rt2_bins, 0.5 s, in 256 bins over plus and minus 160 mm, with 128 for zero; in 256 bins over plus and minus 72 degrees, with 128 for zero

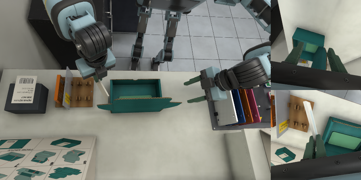R 589 -280 161, 9 -5 -100, -58 81 -9, 4. L 595 71 146, 7 -50 -86, 98 20 -4, 60. Base. Camera 815 -180 724, -33 7 -94, -9 99 10

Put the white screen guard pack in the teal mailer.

0 136 212 124 117 123 204 246 128 128 128 128 128 128 115 128 128 128
